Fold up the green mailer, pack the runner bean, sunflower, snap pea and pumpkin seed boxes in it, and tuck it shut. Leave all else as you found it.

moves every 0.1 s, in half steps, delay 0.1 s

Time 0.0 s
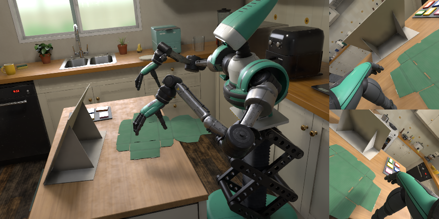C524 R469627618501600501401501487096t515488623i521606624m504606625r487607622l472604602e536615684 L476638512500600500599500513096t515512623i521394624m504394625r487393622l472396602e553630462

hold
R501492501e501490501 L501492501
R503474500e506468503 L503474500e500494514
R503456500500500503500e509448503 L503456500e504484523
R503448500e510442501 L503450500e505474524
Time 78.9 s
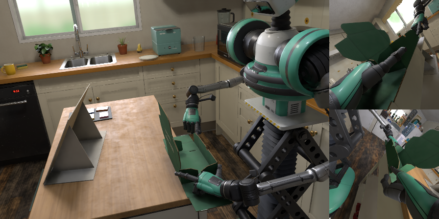C524 R525672553499599490488489401000t538583586i527646594m505540564r490538559l479538554e604617605 L518675456460582540565556449000t613443555i521457563m505454560r479355598l476463554e631630431

Ri500498502
Ri500497503
R499502499
hold
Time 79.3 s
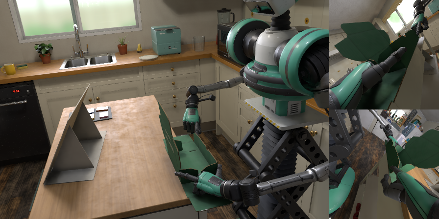C524 R525673554499599490488489401000t538583586i527644595m505540564r490538559l479538554e604617605 L518675456460582540565556449000t613443555i521457563m505454560r479355598l476463554e631630431

hold
R496500499
hold
hold
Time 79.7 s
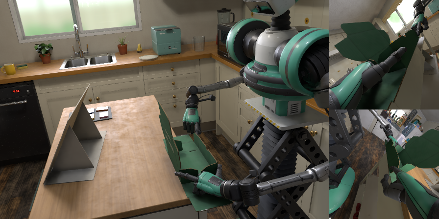C524 R525673553499599490488489401000t538583586i527643597m505540564r490538559l479538554e603617605 L518675456460582540565556449000t613443555i521457563m505454560r479355598l476463554e631630431

R473498494503498500500
R447496489506496500500
R437492482508494500500i498501500
R440490474510490498500i496500501
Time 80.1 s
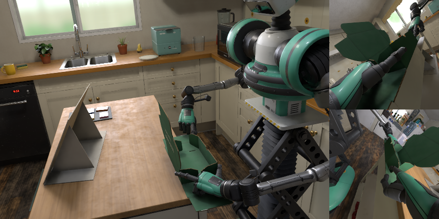C524 R517672552499600493491493401000t538583586i529643597m505540564r490538559l479538554e593619605 L518675456460583540565556449000t613443556i521457563m505454560r479355598l476463554e631630431

R445492462510484498500i494500501
R453494453508480500500i494500500
R463496446507476501500i496502497
R473496441504474501500i500504495
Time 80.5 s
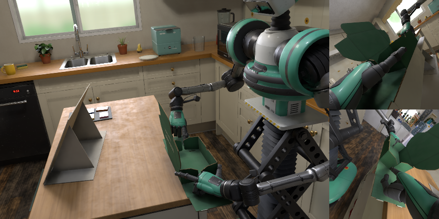C524 R507671544500600500504500400000t538583586i523643598m505540564r490538559l479538554e580621604 L518675456460582540565556449000t613443556i521457563m505454560r479355598l476463554e631630431

R488498440500470500500i504504495
R502498439500468500500i508504495e458516463
R514498447500468500500i511503495
R521500460500472500500i511503495
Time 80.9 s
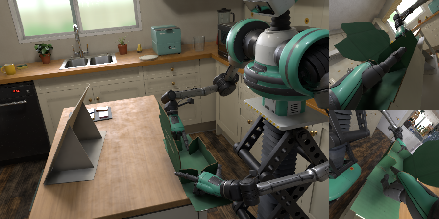C524 R506670531500600501529501404000t538583586i529646593m505540564r490538559l479538554e566624595 L518675456460582540565556449000t613443556i521457563m505454560r479355598l476463554e631631431

R515500478500484500500i508503495
R504500498497496500500i501503495
R491496530493508499500i493502497
R483496559489518495500i489502497
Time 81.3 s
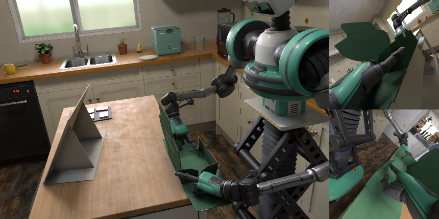C524 R508670531500600499533499406000t538583586i532648590m505540564r490538559l479538554e566624596 L518675456460582540565556449000t613443556i521457563m505454560r479355598l476463554e631631431

R487502567483522492500i489503496
R493508560476524491500i495501499
R496512557476524491500i501499502
R500512555476524491500i504497505
